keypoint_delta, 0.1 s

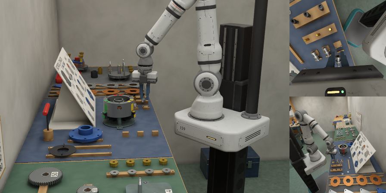R 4 552 1792, 0 100 0, 98 0 -19, 17. Base. Camera 611, 0 29 96, 100 -1 0

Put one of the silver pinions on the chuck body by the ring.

R496476459519501503481501496 B500500500
